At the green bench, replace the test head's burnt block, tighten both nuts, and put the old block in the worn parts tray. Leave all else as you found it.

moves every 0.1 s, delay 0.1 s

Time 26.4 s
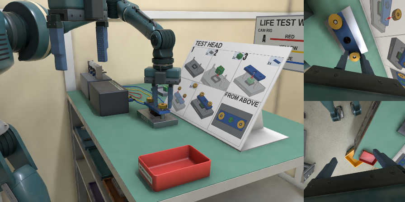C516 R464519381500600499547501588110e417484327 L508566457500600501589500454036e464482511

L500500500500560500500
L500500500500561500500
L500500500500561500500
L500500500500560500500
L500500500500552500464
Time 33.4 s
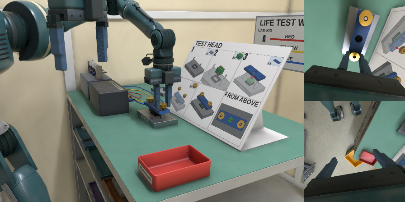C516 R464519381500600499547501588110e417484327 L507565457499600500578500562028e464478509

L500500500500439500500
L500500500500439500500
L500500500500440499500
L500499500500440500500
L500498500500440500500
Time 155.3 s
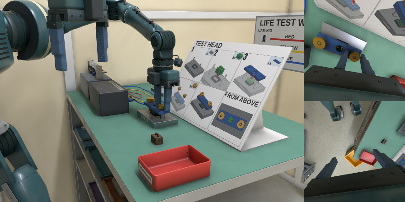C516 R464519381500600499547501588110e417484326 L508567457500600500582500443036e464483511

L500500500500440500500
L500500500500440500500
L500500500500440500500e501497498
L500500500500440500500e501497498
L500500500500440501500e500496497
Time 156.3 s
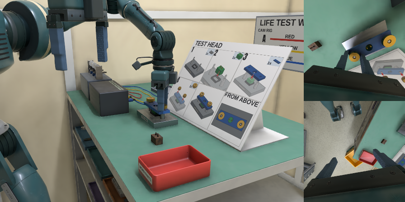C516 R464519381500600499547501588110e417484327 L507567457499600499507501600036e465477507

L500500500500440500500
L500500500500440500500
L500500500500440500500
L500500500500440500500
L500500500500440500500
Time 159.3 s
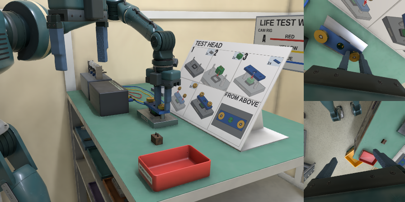C516 R464519381500600499547501588110e417484327 L508567457500600500556500417028e465484512

L500500500500561500500
L500500500500557500500
L500500500500536500500
L500500500500500500500
hold
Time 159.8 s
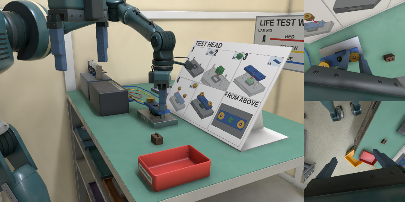C516 R464519381500600499547501588110e417484327 L508567457500600500491500400028e465485512

hold
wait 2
L500500500500501500500
L500500500500513500500
L500500500500528500500
L500500500500537500500
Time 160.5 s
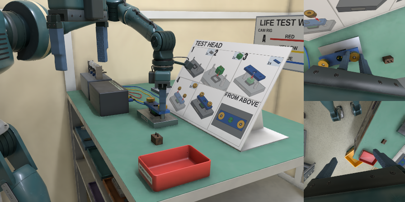C516 R464519381500600499547501588110e417484327 L508567457500600500483500401028e465485512

L500500500500537500500
L500500500500523500500
L500500500500509500500
hold
hold
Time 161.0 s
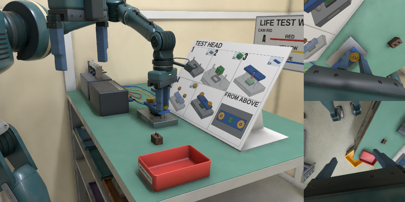C516 R464519381500600499547501588110e417484327 L508567456500600500445500417028e465485512

L500500500500500500515
L500500500500500500514
hold
hold
hold
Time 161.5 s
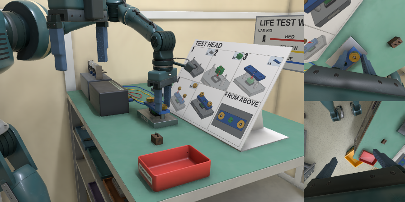C516 R464519381500600499547501588110e417484327 L508567456500600500445500417043e465485512

L500497500
L500495500
L500492500
L499490499500497500509
L499491493500485500500
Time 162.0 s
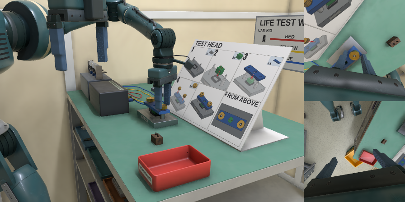C516 R464519381500600499547501588110e417484327 L508563456500600500449500414042e464484512

L498494485500470500500
L497497478500456500500
L496500474500447500500e511490480
L496502472500443500500e512491477
L497502472500442500500
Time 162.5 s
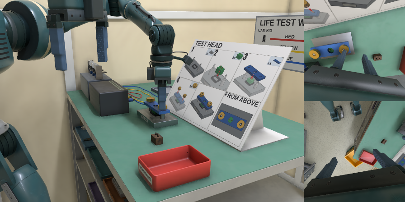C516 R464519381500600499547501588110e417484327 L506562445500600501524501403051e468479503

L497503472500443500500
L496503472500443500500
L496505473500442500500
L496506473500442500500
L496508472500443500500
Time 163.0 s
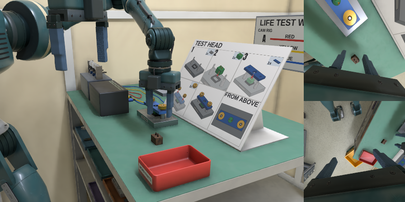C516 R464519381500600499547501588110e417484327 L504565430499600501596501474051e473473488

L497509473500445500500
L497511479500456500500e506502478
L497512486500469500500e506507487
L499508493499484500500
L500502497
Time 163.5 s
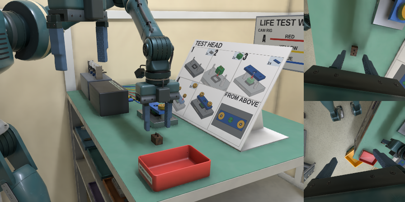C516 R464519381500600499547501588110e417483327 L502570421499600501591501541051e476474477

hold
L500500500500500500500
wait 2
L499504501500501500500
L499509502500502499500
L499513501
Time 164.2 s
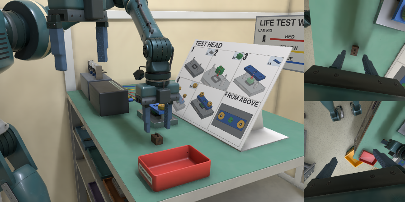C516 R464519381500600499547501588110e417484326 L502571421499600500591501541051e476474477

L500515500500501500460
L500512500500500500460
L500509500500500500460
L500504500500500500460
hold
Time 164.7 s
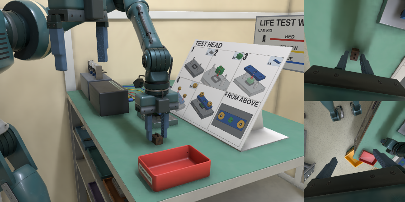C516 R464519381500600499547501588110e417484326 L502577421499600500592501540026e478477475

hold
L500496501
L500491501
L503483502
L506475503
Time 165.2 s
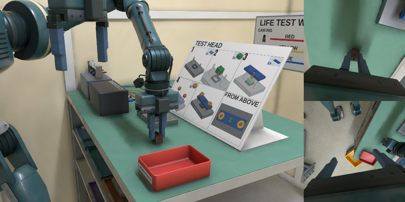C516 R464519381500600499547501588110e417484326 L502573421500600500592500540021e477475477

L510467506
L513463508
L511469507
L508478505
L505489502
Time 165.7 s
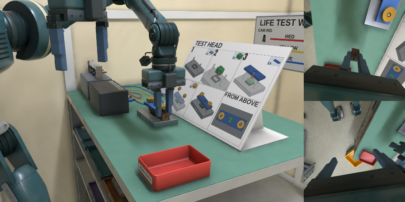C516 R464519381500600499547501588110e417484326 L507557424499600500592501540021e473470483

L502496501
hold
hold
B501500495
B502499482
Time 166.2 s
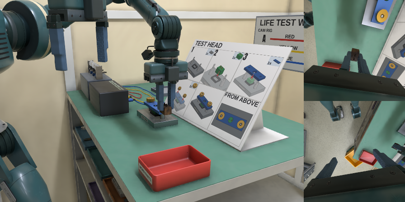C516 R464519381500600499547501588110e417484326 L508556424499600500592501540021e473470482

B504498465
B506497449
B507496440
B507496439
B506496445
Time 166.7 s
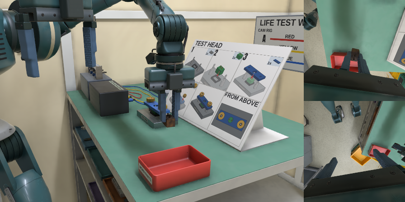C516 R457519361500600499562501578110e401484316 L508556396499600501597501523021e485470459

B505497457
B503499475
hold
hold
hold
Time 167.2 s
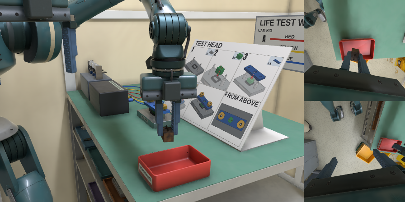C516 R453519353500600499569501573110e393484312 L507557383499600500599501514021e489470448

hold
hold
hold
L502507500500494500500
L505513500500488500500
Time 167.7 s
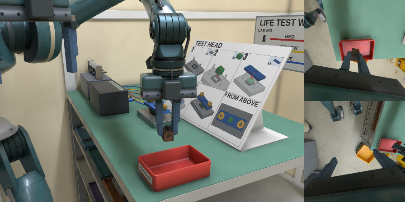C516 R453519353500600499569501573110e393484312 L507558383499600500598501520021e489470448

L506516500500486500500
L505514500500487500500
L503509500500492500500
hold
hold
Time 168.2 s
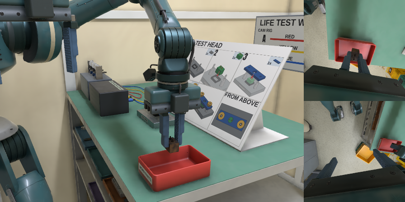C516 R453519353500600499569501573110e393484312 L509563383499600500594501535021e490472445

hold
L501504498
L503511497
L503518497
L501521499
L500520500
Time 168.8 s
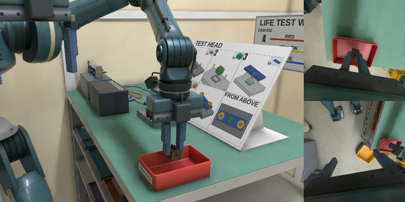C516 R453519353500600499569501573110e393484312 L510570382499600500594501535021e491476442

L500517500
L500514500
L500509501
L500505501
L500501500
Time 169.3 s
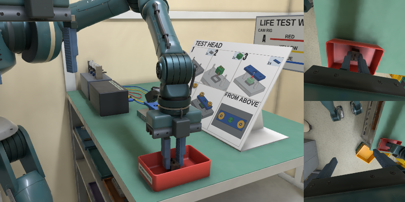C516 R453519353500600499569501573110e393484312 L510576382499600500594501534021e492479441

hold
hold
L500500500500500500517
hold
hold
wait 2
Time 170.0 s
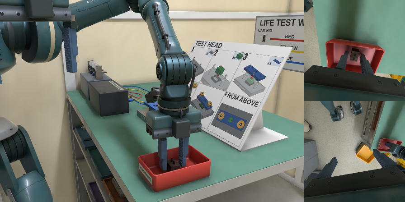C516 R453519353500600499569501573110e393484312 L510576382499600500594501534038e492479441

hold
L500497500
L500492500
L500485500
L500478500
L497474502500500500540
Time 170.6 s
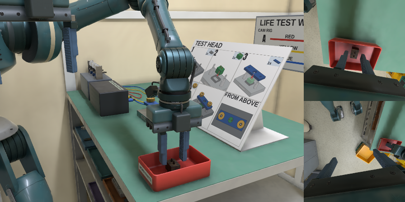C516 R453519353500600499569501573110e393484312 L510569382499600500594501535038e491476443

L492472506500500500540
L485467511500500500540
L478460517500500500540
L474455520500500500540
L472455521501500500540
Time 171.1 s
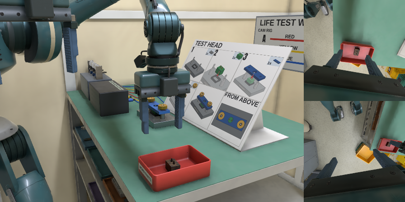C516 R453519353500600499569501573110e393484312 L501551389500600500594500535078e486465456

L475462518501500501532
L482472513
L489484508
L495493503
hold
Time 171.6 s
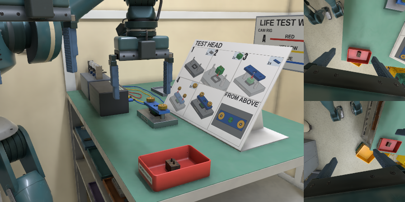C516 R453519353500600499569501573110e393484312 L492538395499600500594501534110e481460465

hold
hold
hold
hold
hold
